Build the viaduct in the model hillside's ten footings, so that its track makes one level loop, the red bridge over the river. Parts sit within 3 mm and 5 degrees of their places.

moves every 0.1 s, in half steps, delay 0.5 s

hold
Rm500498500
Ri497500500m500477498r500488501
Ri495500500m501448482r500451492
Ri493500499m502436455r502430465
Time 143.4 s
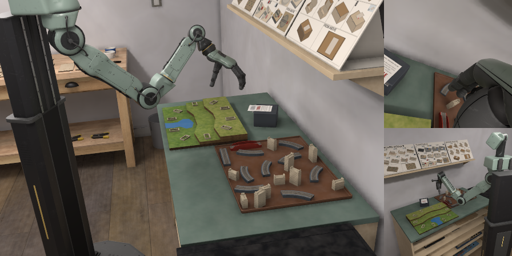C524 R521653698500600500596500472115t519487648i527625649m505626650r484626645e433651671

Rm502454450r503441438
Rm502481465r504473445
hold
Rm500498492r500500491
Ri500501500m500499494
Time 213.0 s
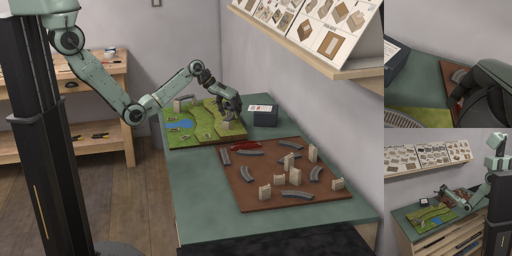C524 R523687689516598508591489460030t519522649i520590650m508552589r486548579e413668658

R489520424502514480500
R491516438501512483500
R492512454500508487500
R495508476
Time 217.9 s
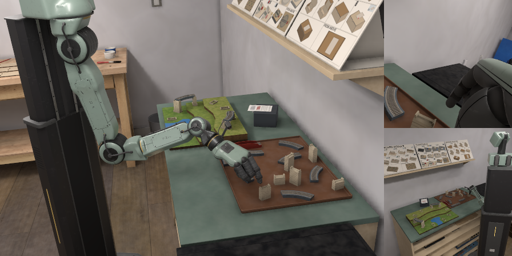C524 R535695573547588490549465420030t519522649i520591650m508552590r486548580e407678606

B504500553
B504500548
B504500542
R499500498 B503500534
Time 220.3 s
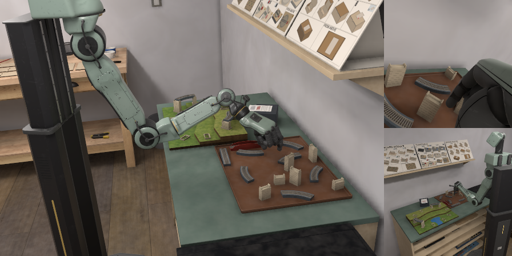C524 R560692613524597501571483432030t519522649i520591650m508552590r486548580e441670619

R528510447500510513500
R517518467500506506500
R508512487499502503500
R501504497
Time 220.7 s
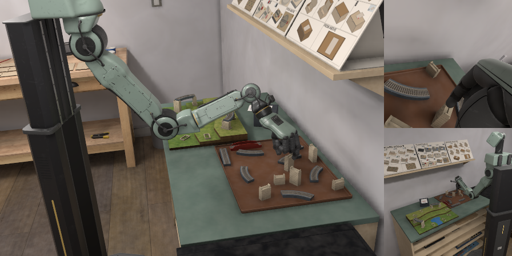C524 R570690594507600500564496424030t519522649i520591650m508552590r486548580e460657613

hold
hold
R500526500
R502550499499500498500
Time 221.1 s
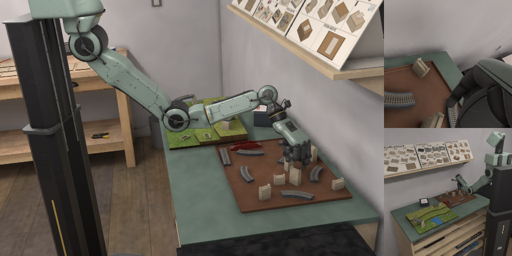C524 R574693585499600500561501421030t519522649i520591650m508552590r486548580e468651610

R502544499
R500524500
R498512501
hold
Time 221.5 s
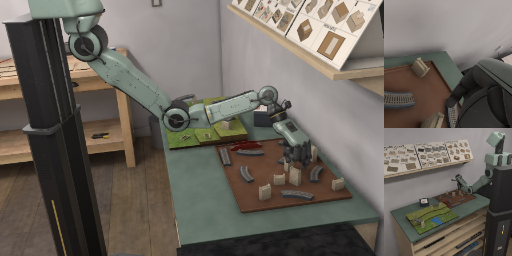C524 R574695585500600500561500420030t519522649i520591650m508552590r486548580e468651610

hold
Rt500502500i500499500
Rt500505500i500496500
Rt500505500
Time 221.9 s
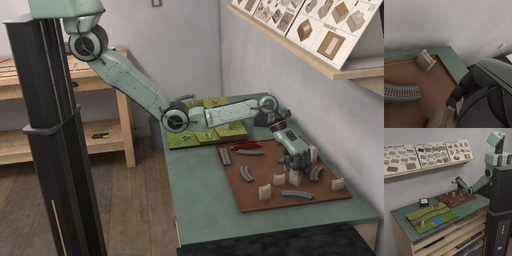C524 R575702585500600500561499421030t519522649i520591650m508552590r486548580e467652610

Rt500505500i500496500
Rt500504500i500496500
Rt500504500
Rt500504500i500496501
Rt500500499i500501500
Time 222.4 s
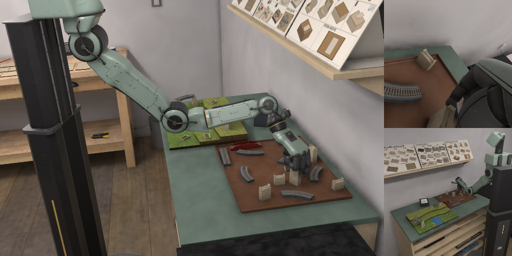C524 R574702585501600500561499421025t519526649i520588650m508552590r486548580e466652610

Rt500504499i500496499m500500499r500500499
Rt501509498i501491498m500500496r500500496
Rt501513497i501488497
Rm500500496r500500496
Ri502488498m500500496r500500497
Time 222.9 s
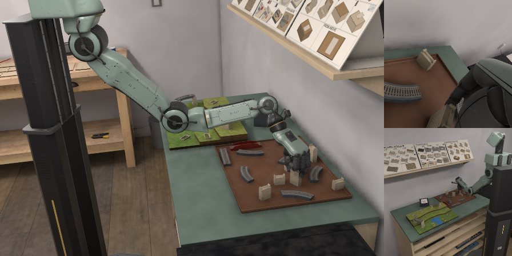C524 R574702585501600500561499421020t519529649i520585650m508552590r486548580e466652610

Rm500500496r500500497
Rm500500496r500501497
R500494500m500500496r500501497
R499472503
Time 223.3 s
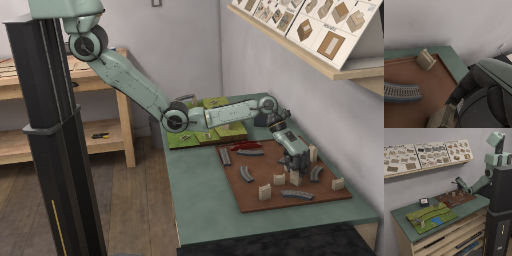C524 R574702585500600500561499421018t520531648i520584650m508552586r486548576e466652610

R495450510500498500500m500500497r500501497
R477442532500494500500
R459444555500488500500t501511498i501488497m500501498r500501498
R447460573500484500500m500501498r500501498
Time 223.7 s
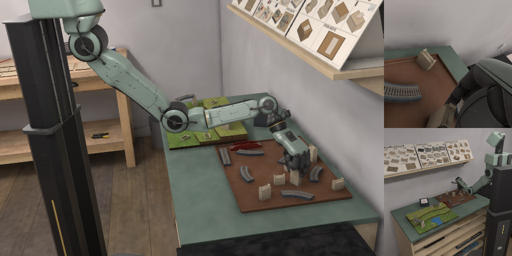C524 R574702585500600500561499421018t520531648i520584650m508552581r486549572e466652610

R442478583501484502500
R439492586501484502500
R437498587501482502500
R434500584501482502500
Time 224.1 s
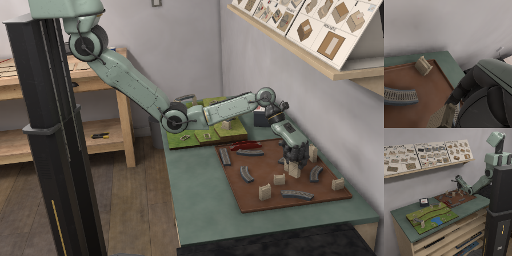C524 R571692590501600500563499423018t520531648i520584650m508552577r486550569e463656613

R434500584501482502500
R433502586501482502500
R433504586501482502500
R432502584501482502500
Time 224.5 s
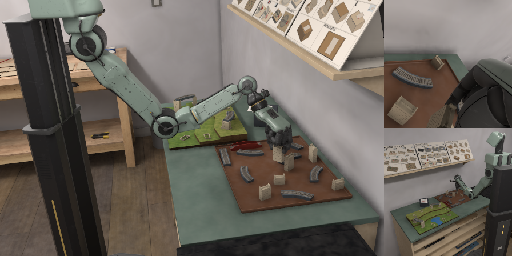C524 R558687608502600500573498431019t520530648i520583650m508553576r486551567e451664619

R431502582501482502500
R431502580501482502500
R431502580501482502500
R428502579501482504500
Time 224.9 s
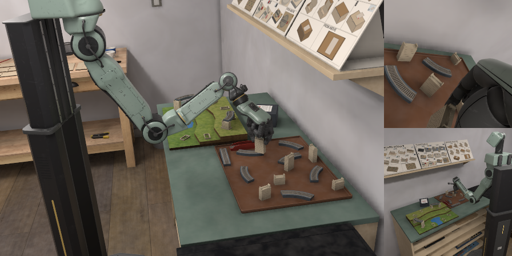C524 R543687627502600499581498442019t520530648i520583650m508553576r486551567e439670624

R428502579501482502500
R426502580501482502500
R426502578501482502500
R426502578501482502500
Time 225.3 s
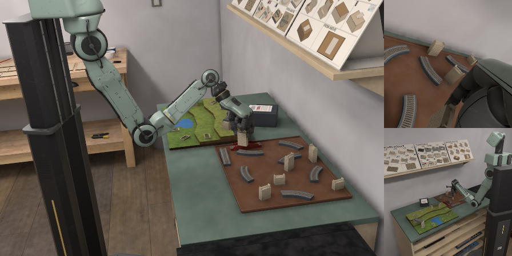C524 R528687645502600499589498454019t520530648i520583650m508553576r486551567e428674627

R426502578501482502500
R425502576503482501500
R423502576503482501500
R423502574501482502500
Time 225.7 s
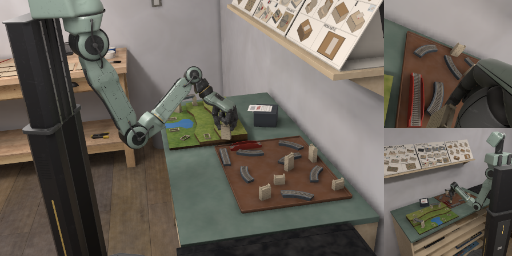C524 R511687662502600499594498466019t520530648i520583650m508553576r486551567e419676628

R423502574501480502500
R421502575501480502500
R420502573501482502500
R422506573501482502500
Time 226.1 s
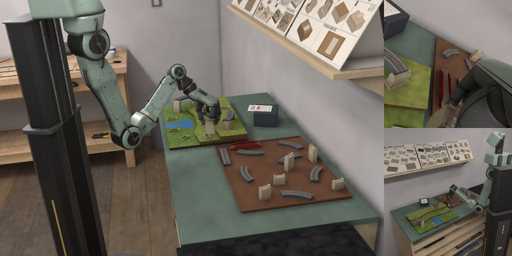C524 R495687679502600500598498479019t520530648i520583650m508553576r486551567e412677630

R422510571501480502500
R426516565501482502500
R438524555501484502500
R458534538503490501500
